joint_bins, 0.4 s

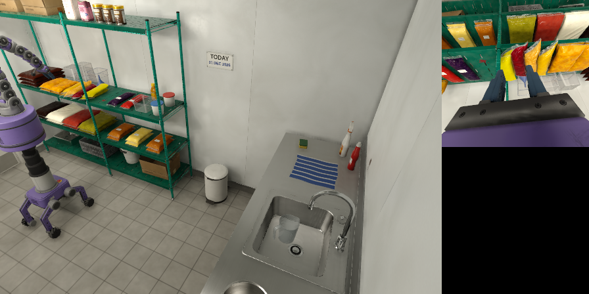R joints -5 -1 -2 34 12 7 -10, 464 46 573, 49 4 -87, -9 100 -1, 42. Torso joints 279. Base. Camera -1069 -2265 1425, 75 32 -57, 39 -92 0

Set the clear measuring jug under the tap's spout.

129 128 129 128 127 128 127 115 128 133 95 124
